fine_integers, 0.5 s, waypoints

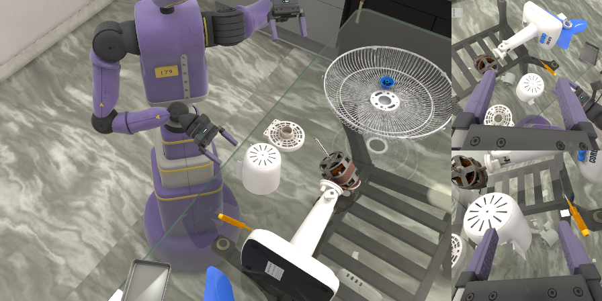R 286 110 159, 66 66 -37, 68 -73 -10, 68. L 174 299 457, 87 -1 -50, 3 -100 8, 68. Camera 1139 -38 1259, -61 11 -78, 18 98 -1
28556,10972,15922,-21320,-7590,-13842,6800,17368,29938,45651,26739,1034,15471,6800

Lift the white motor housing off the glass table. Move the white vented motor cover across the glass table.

22042,9661,11375,-23877,-9829,-11138,6800,17646,30190,45821,26706,1166,15558,6800
